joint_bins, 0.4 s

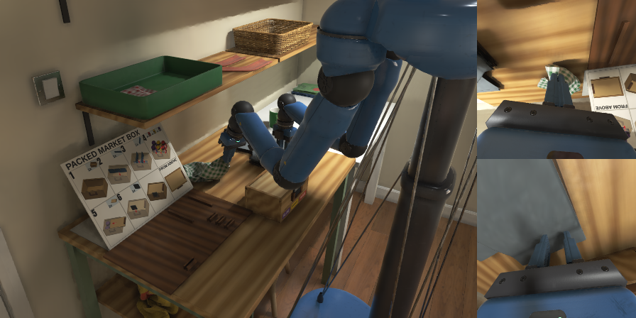R joints 16 4 105 0 -109 -90, 438 -319 66, 0 0 -100, -96 27 0, 30. L joints -33 22 88 -8 -92 10, 558 -61 125, 34 -6 -94, 36 93 7, 2. Torso joints 697. Base. Camera -124 996 815, 45 -75 -48, -86 -51 0

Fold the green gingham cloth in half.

119 137 119 128 130 114 91 129 124 135 132 118 119 2 128 128 128 128
